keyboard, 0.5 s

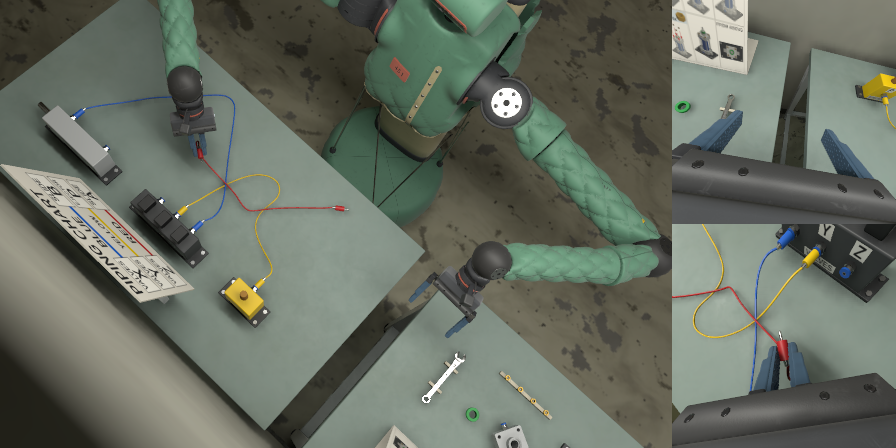R -199 1546 646, 11 87 -48, -98 1 -21, 14. L 396 1425 192, -50 71 -51, -72 0 70, 110. Camera 1634, 11 95 28, 99 -11 0

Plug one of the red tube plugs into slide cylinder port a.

R> a84 r1 w34 e31 x14
